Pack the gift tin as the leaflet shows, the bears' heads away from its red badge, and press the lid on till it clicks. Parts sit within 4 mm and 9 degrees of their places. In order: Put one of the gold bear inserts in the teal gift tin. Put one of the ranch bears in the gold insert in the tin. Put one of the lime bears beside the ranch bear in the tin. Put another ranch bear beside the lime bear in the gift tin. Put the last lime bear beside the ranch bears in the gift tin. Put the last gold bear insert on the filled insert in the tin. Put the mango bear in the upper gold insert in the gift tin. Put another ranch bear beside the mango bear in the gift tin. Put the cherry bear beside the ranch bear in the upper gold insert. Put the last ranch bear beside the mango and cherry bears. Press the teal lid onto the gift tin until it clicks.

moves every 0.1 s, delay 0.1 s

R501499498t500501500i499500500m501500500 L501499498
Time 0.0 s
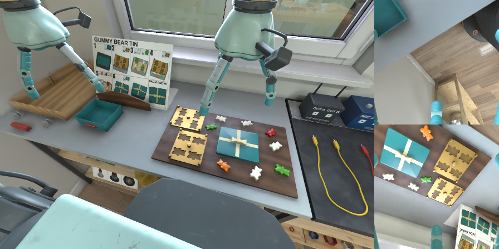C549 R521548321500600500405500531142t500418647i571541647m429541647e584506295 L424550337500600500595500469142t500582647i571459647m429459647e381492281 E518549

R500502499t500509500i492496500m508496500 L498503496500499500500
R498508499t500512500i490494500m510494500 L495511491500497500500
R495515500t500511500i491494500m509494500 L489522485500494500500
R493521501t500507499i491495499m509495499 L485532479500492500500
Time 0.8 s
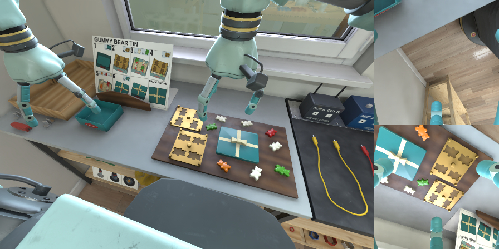C549 R517559323500600500405500531102t500437647i550529647m450529647e582514300 L416568327500600500599500483142t500582647i571459647m429459647e369506274 E518549

R488523504t500508500i490494500m510494500 L488541472500490501500
R485521505500499500500t500508500i490494500m510494500 L489540472500490500500
R483519506t500508500i490494500m510494500 L491536475500491500500
R483519506t500508500i490494500m510494500 L492529479500493500500
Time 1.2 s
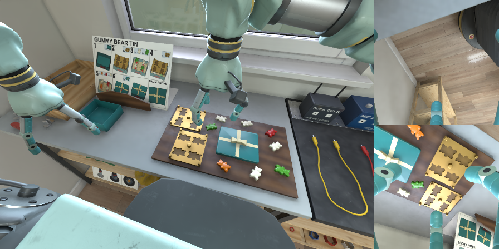C549 R512567325500600499405501530076t500448647i537521647m463521647e578519304 L412582318500600500600500495142t500582647i571459647m429459647e364514267 E518549

R485521505t500509500i489494500m511494500 L495519485
R489524503t500512500i489494500m511494500 L498509491
R492526502t500512500i489494500m511494500 L500502496500499500500
R494527502t500512500i495497500m505497500
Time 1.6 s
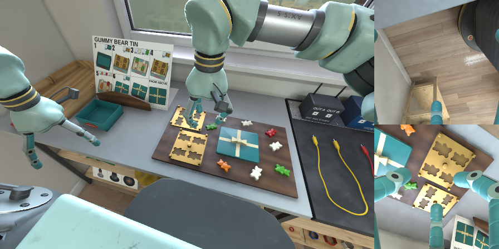C549 R508575327500600499405501530048t500461647i525514647m475514647e574524307 L411587315500600500600500499142t500582647i571459647m429459647e363515264 E518549

R495527501t500512500i495497500m505497500
R495527501501499500500t500513500i496498500m504498500
R495527500t500504498i493496497m507496497 L501499498
R496527500t500513494i480488490m520488490
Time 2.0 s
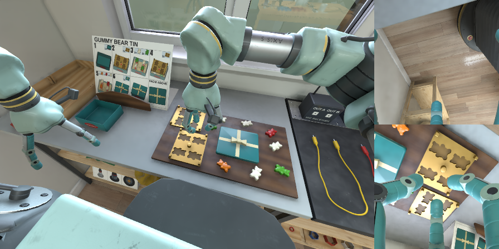C549 R506584328500600500404500529029t500475646i519511646m481511646e573531309 L411587315500600500600500499142t500582647i571459647m429459647e363515264 E518549

R496527500t500505499i495497498m505497498
R497528500t500513496i488493494m512493494
R497528501t500496503i511506505m489506505
R497528500t500495503
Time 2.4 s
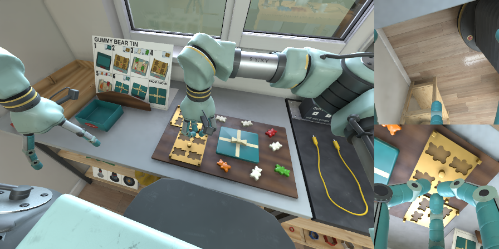C549 R504594328500600500404500529007t500485643i508504642m492505642e572538310 L411587315500600500600500499142t500582647i571459647m429459647e363516264 E518549

R496527500
R496526500
R497523500
R498519500
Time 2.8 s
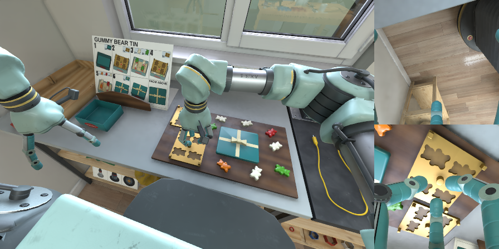C549 R503604329500600500404500529027t500478647i519511646m481511646e571544311 L411587315500600500600500499142t500582647i571459647m429459647e363516264 E518549

R499512500
R500506499
hold
hold
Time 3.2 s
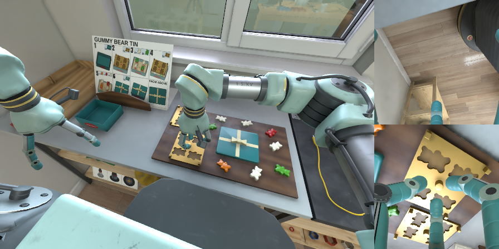C549 R502607329500600500404500529027t500478647i519511646m481511646e570547311 L411587315500600500600500499142t500582647i571459647m429459647e363515264 E518549

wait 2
R501499499500499500500
R501498498 L501498498
L501497498
R501497498
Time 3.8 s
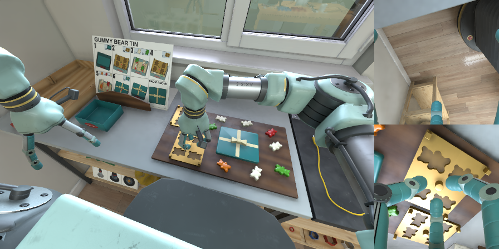C549 R502607329500600500404500528027t500478647i519511646m481511646e570547311 L411587315500600500600500499142t500582647i571459647m429459647e363515264 E518549

hold
hold
hold
R499501504
R496504510
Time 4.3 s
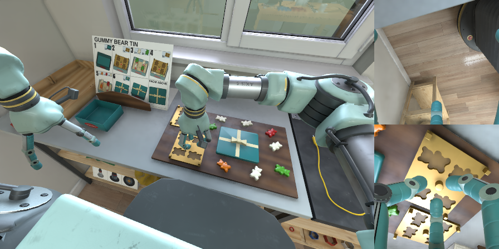C549 R502607329500600500404500528027t500478647i519511646m481511646e570546311 L411587315500600500600500499142t500582647i571459647m429459647e363515264 E518549

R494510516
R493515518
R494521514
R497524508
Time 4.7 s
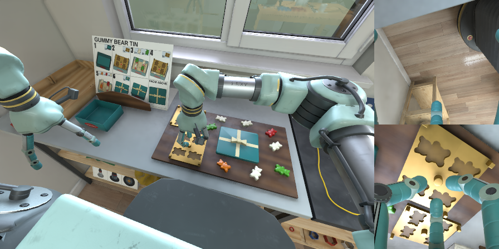C549 R500611334501600500404501528027t500478647i519511646m481511646e566549312 L411587315500600500600500499142t500582647i571459647m429459647e363515264 E518549

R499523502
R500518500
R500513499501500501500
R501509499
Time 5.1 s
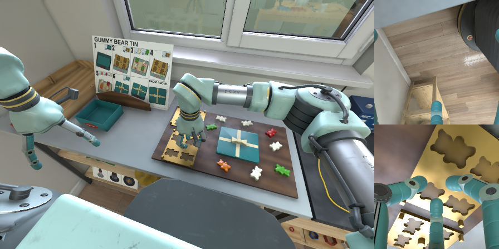C549 R500619336500600500404500528027t500478647i519511646m481511646e565554312 L411587314500600500600500499142t500582647i571459647m429459647e363515264 E518549

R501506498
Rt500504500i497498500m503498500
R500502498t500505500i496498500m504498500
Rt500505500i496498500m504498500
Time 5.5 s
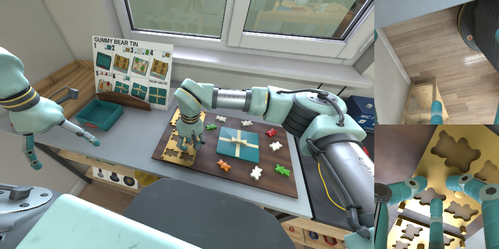C549 R500621336500600500404500528024t500480647i518510647m482510647e566556312 L411587314500600500600500499142t500582647i571459647m429459647e363515264 E518549

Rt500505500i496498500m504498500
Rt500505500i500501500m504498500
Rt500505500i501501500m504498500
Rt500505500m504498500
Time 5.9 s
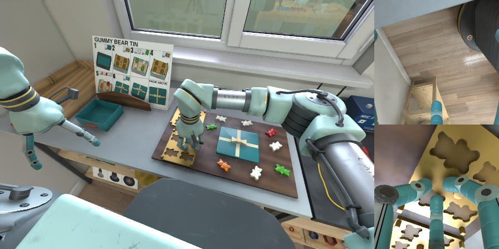C549 R500621336500600500404500528014t500487646i515509646m487507647e566556312 L411587315500600500600500499142t500582647i571459647m429459647e363515264 E518549

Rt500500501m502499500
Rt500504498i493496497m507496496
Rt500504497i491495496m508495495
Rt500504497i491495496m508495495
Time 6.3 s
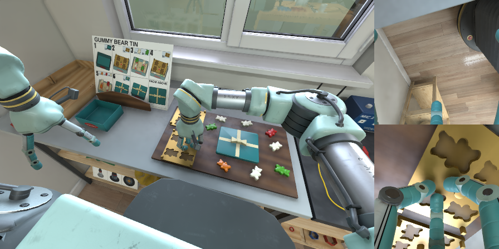C549 R500621336500600500404500528007t500491646i513507645m491506645e566556312 L411587315500600500600500499142t500582647i571459647m429459647e363515264 E518549

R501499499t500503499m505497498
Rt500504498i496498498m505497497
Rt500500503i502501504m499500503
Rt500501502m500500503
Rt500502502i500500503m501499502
